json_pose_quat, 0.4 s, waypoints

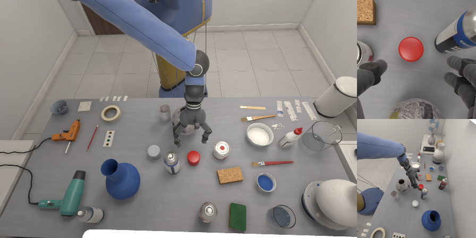R 724 -627 138, 25 -30 -92, -63 -77 8, 94, tips 0 -59 177, 15 58 178, -15 58 178. Camera 957 -883 874, -41 34 -85, 69 72 -5
{"arm": {"position": [0.724, -0.627, 0.138], "rotation": [0.102, 0.926, -0.322, 0.168], "gripper": 0.094, "thumb": [0.000, -0.059, 0.177], "index": [0.015, 0.058, 0.178], "middle": [-0.015, 0.058, 0.178]}}

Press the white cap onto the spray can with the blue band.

{"arm": {"position": [0.659, -0.684, 0.139], "rotation": [0.168, 0.863, -0.394, 0.269], "gripper": 0.095}}
